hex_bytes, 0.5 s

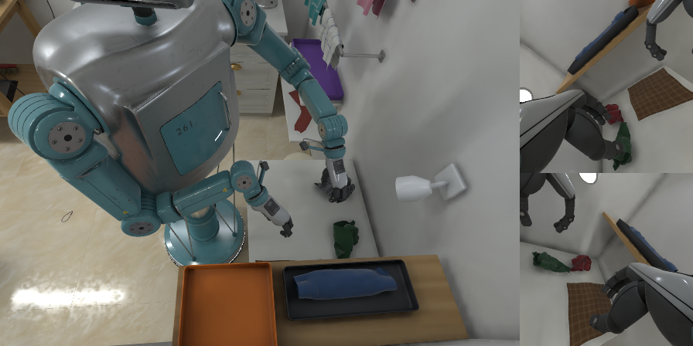R 114 793 289, 12 99 -2, 75 -10 -66, 44, tips 15 17 124, 21 76 125, 4 76 125. L 288 783 402, 3 100 -6, -37 7 93, 44, tips 15 -18 124, 21 -76 125, 4 -77 125. Base. Camera 1079, 7 86 51, 100 -8 0

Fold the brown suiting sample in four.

7D87C3A408008008008C380080080080080080080080080080382EA4B7EC8158008A8800800800800800800800800800800800800
